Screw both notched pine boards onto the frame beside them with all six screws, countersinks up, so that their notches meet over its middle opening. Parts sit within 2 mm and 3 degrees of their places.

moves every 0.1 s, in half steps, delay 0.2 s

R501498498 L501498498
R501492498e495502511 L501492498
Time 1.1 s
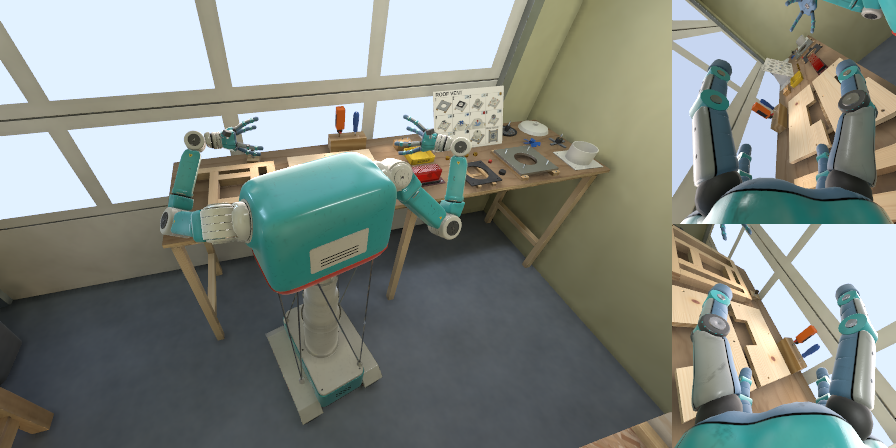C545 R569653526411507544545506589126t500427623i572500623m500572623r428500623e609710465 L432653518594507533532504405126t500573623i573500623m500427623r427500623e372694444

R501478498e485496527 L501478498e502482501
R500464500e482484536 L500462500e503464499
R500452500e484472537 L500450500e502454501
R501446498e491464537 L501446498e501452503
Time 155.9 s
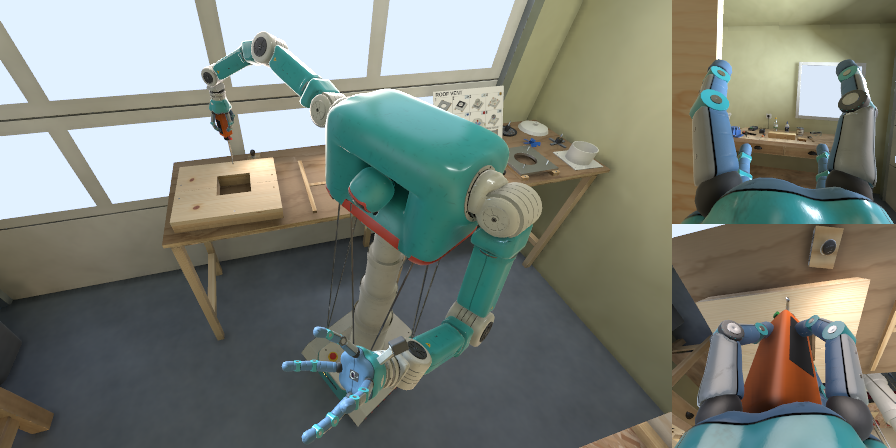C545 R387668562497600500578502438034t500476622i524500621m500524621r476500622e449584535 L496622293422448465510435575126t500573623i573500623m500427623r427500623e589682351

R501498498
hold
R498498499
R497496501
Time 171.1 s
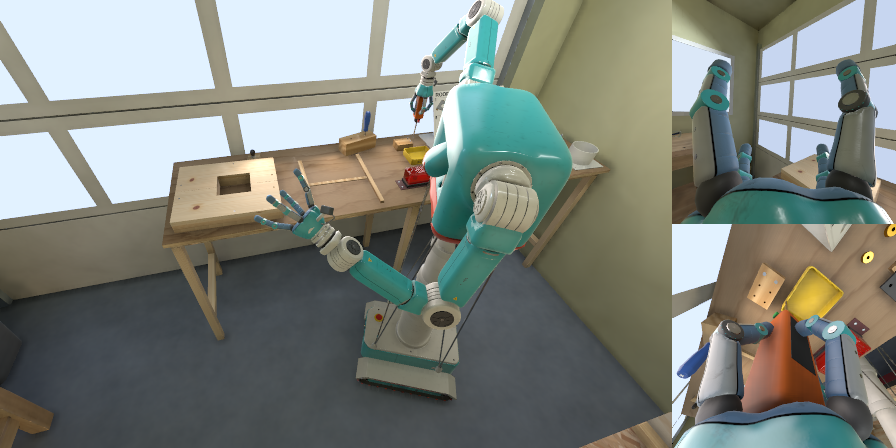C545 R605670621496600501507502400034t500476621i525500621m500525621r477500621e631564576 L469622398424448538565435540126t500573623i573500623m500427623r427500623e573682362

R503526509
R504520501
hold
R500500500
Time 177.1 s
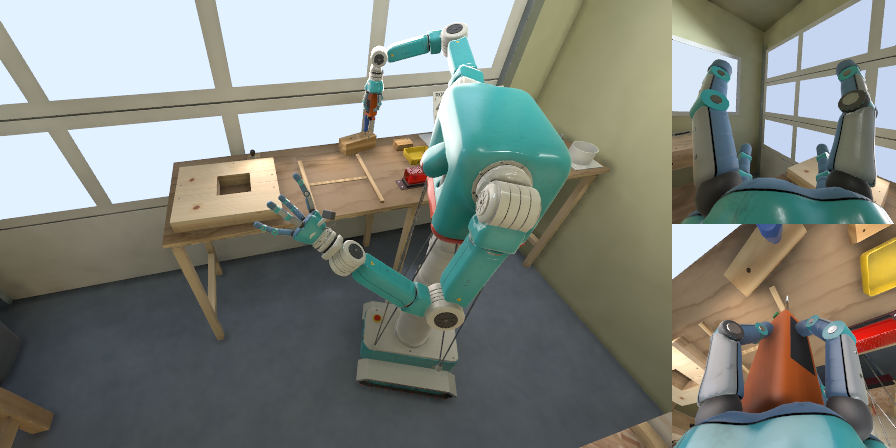C545 R542660602496600499557501418034t500476622i525500621m500524621r476500622e612586589 L470622391422448534562435544126t500573623i573500623m500427623r427500623e576682361

Rm501458466 B508504572
R500496500500500500500m501458466 B508506567
Rm501458466 B507508558
Rm501458466 B506510545
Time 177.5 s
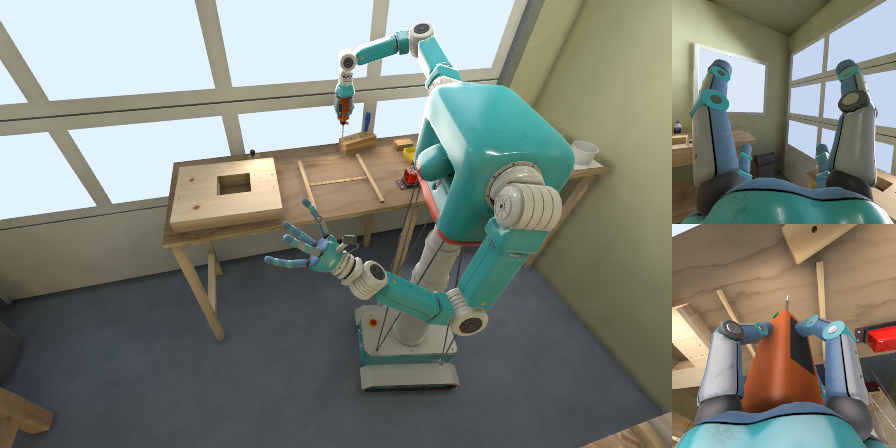C545 R508660587498600499573501432034t500476622i525500621m500524621r476500622e580587589 L480622366416448518552435555126t500573623i573500623m500427623r427500623e590682358

Rm501458466 B504511531
R504496501m501458466 B502512516
R507496504m501458466 L501496504
Rm501458466 L505494504
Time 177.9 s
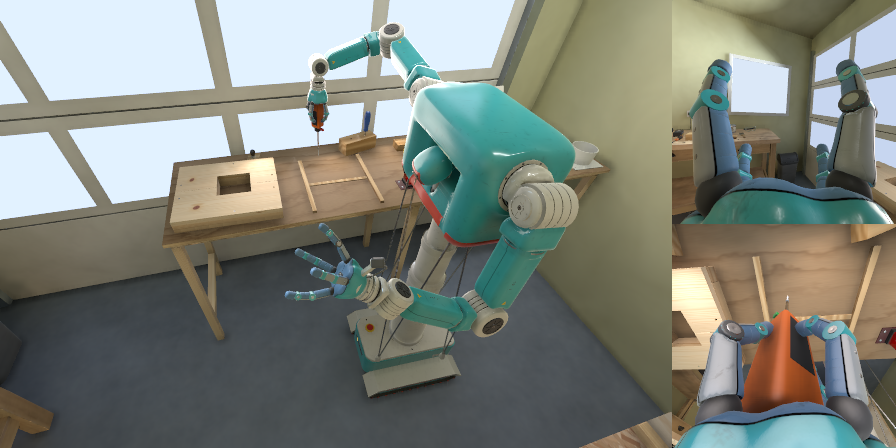C545 R484660572498600498582501443034t500476622i525500621m500524621r476500622e554587585 L490623348415448505543435563126t500573623i573500623m500427623r427500623e600682357

Rm501458466
Rm501458466
Rm501458466
Rm501458466
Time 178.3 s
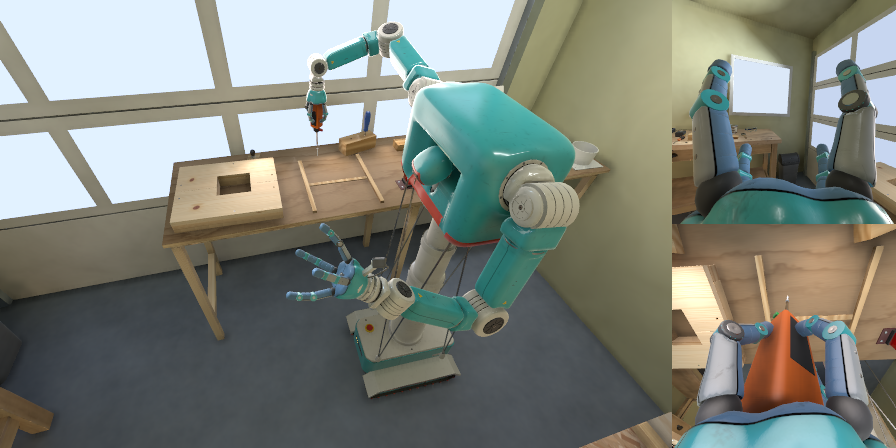C545 R484660572497600498583501444034t500476622i525500621m500524621r476500622e554586584 L490622348415448505543435563126t500573623i573500623m500427623r427500623e600682357

Rm501458466
Rm501458466
Rm501458466
Rm501458467
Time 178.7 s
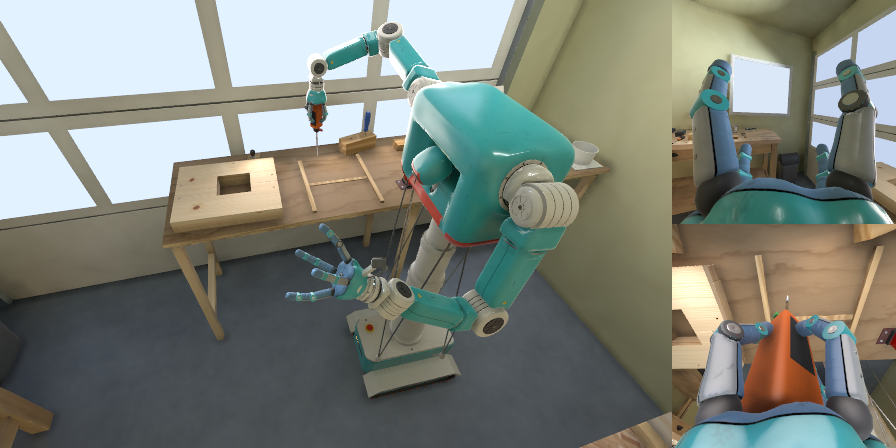C545 R484660572498600498583501444034t500476622i525500621m500524621r476500622e554586584 L490622348415448504543435563126t500573623i573500623m500427623r427500623e600682357

R498494493500498500500m501458467 B500500499
R484494478500492500500m501458467
R467496458500488500500m501458467
R449496440500482500500m501458467 L497498501
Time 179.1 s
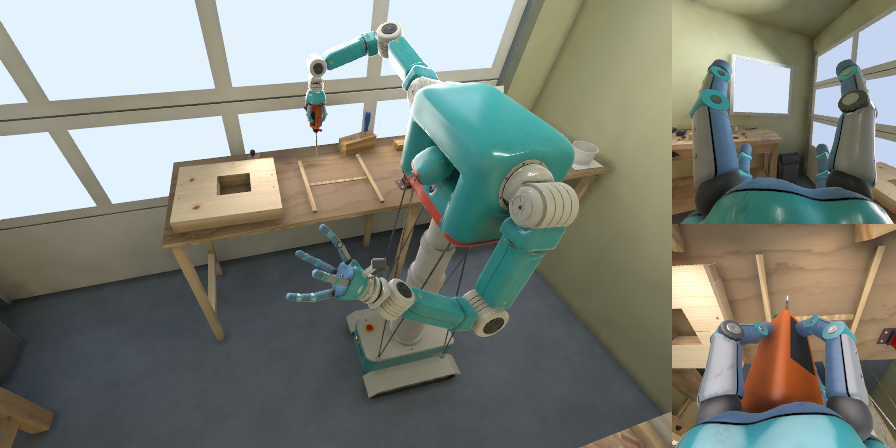C545 R483660571498600498583501445034t500476622i525500621m500524621r476500622e553587584 L490622348415448504543435563126t500573623i573500623m500427623r427500623e600682357

R440496431499478502500m501458467
R435496425499476502500m501458467
R436496424500478500500m501458467
R438496424500478500500m501458467
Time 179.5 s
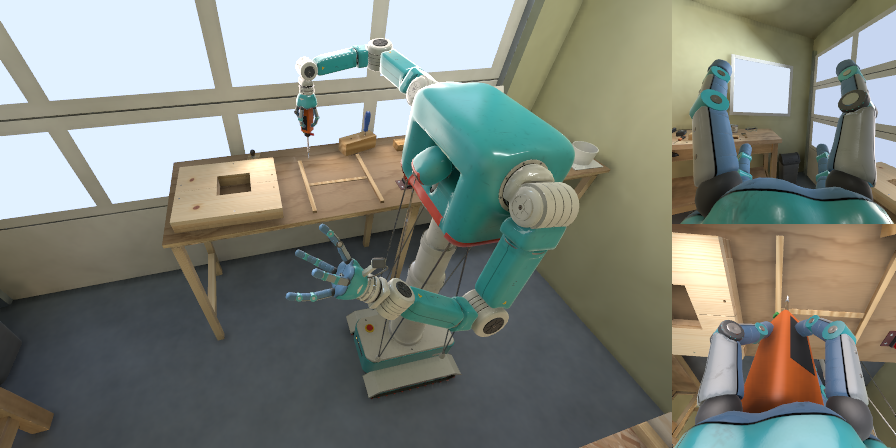C545 R473660559498600498590501456034t500476622i525500621m500524621r476500622e543601583 L490622348415448504543435563126t500573623i573500623m500427623r427500623e600682357

R438496422500478500500m501458467
R438496422499480502500m501458467
R441496421499480502500m501458467
R441496419500480500500m501458467
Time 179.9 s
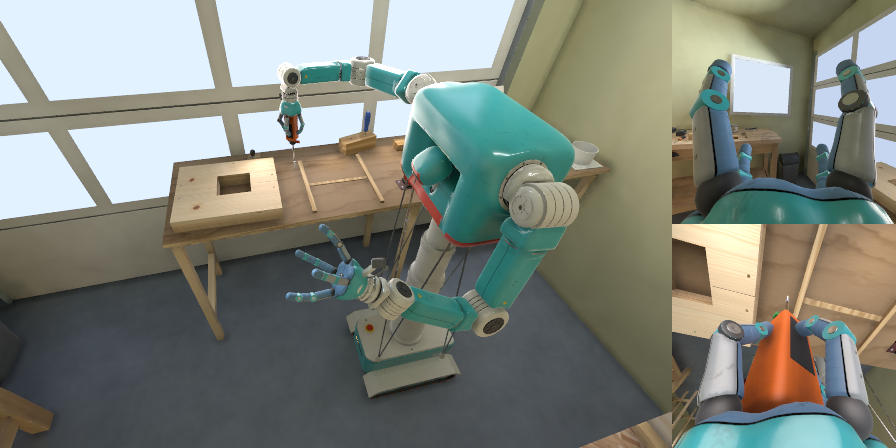C545 R459660543499600498596500472034t500476622i525500621m500524621r476500622e526612572 L490622348415448504542435563126t500573623i573500623m500427623r427500623e600682357

R446498423500482500500m501458467
R456502432499484502500m501458467
R468508448499488502500m501458467 L506496500
R483514474m501458467
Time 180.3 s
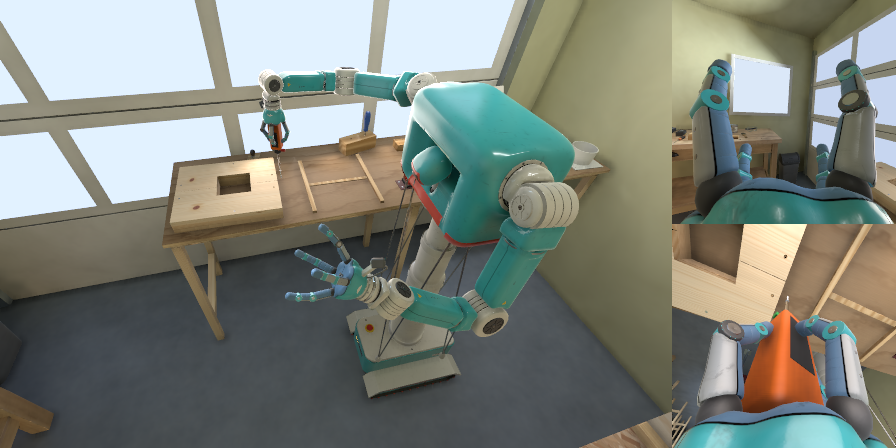C545 R445660525499600497599500486034t500476622i525500621m500524621r476500622e512615557 L490622348415448504543435563126t500573623i573500623m500427623r427500623e600682357

R495514490499498502500m501458467
Rm501458467 L502496501
Rm501458467
Rm501458467
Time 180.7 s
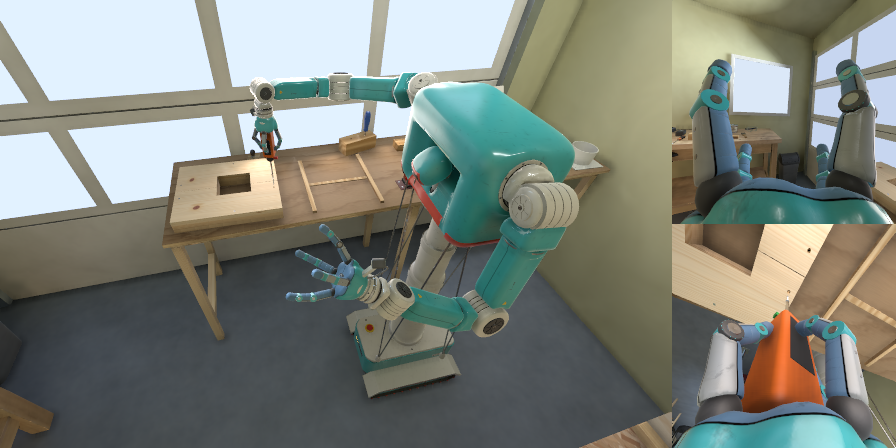C545 R441664518499600497600501491034t500476622i525500621m500524621r476500622e508617549 L490622348415448504543435563126t500573623i573500623m500427623r427500623e600682357

Rm501458467
Rm501458467
Rm501458467
R504494501m501458467
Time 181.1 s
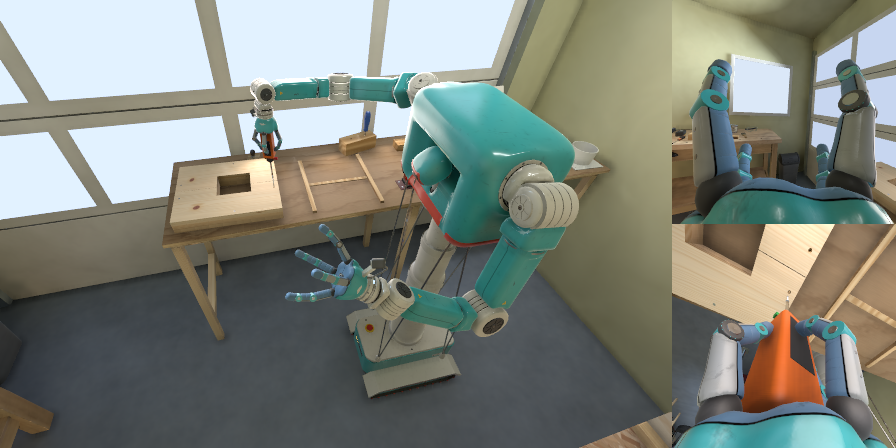C545 R441664518498600497600501492034t500476622i525500621m500524621r476500622e508617550 L490622348415448504543435563126t500573623i573500623m500427623r427500623e600682357

Rm501458467
Rm501458467
Rm501458466
Rm501458466
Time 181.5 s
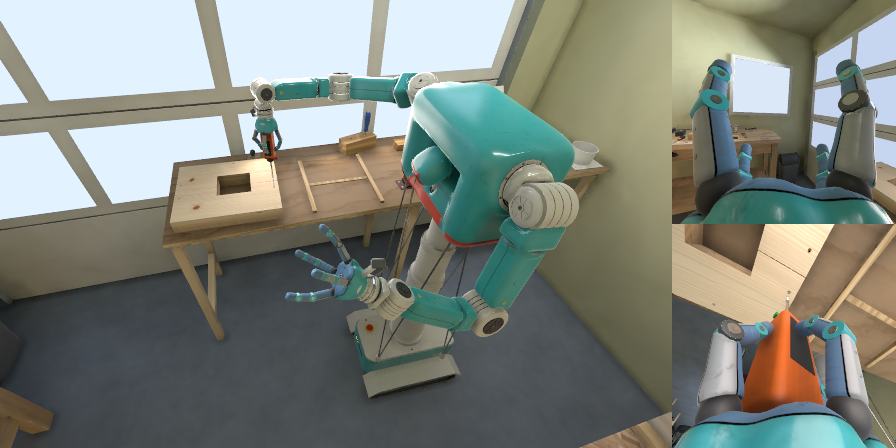C545 R441664518498600497600501492034t500476622i525500621m500524621r476500622e508617550 L490622348415448504543435563126t500573623i573500623m500427623r427500623e600682357

Rm501458466
R501498503m501458466
R501502504m501458466
R500504506m501458466
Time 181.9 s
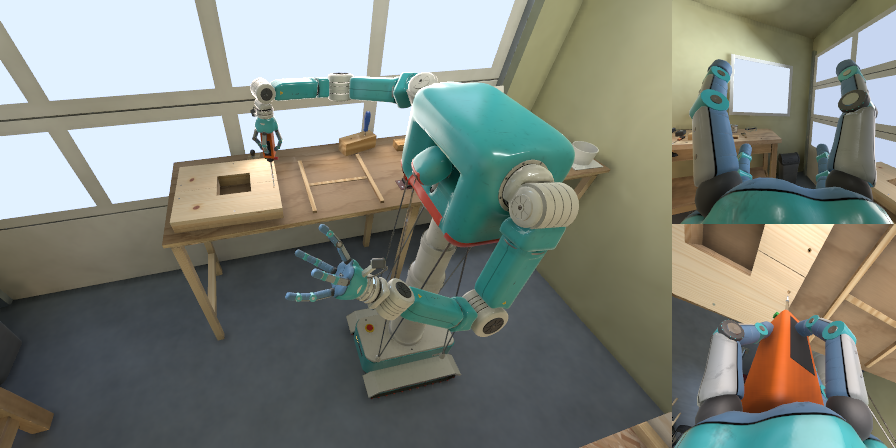C545 R441664518498600497600501492034t500476622i525500621m500524621r476500622e508617550 L490622348415448504543435563126t500573623i573500623m500427623r427500623e600682357

R500502506m501458466
R502502507i458500464m501458466
R503504505m501458466
R501504503m501458466
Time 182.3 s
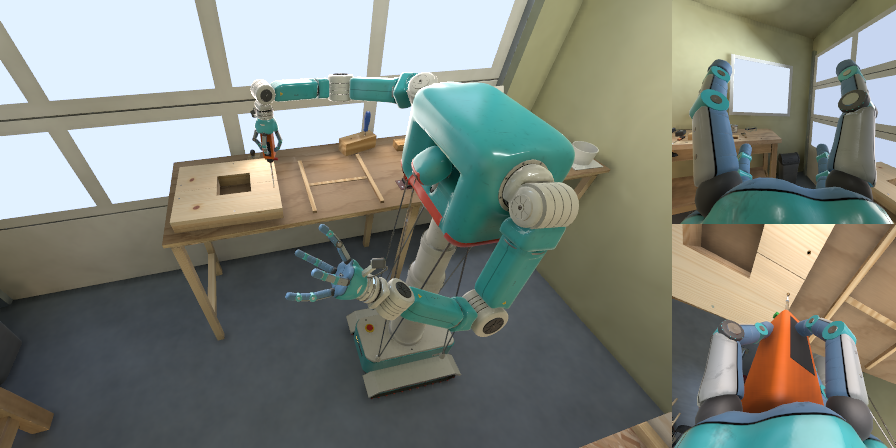C545 R440666519498600497600501492034t500476622i525500621m500524621r476500622e508618550 L490622348415448504543435563126t500573623i573500623m500427623r427500623e600682357

R502506501m501458466
R502506501m501458466
R502506501m501458466
R502506501m501458466
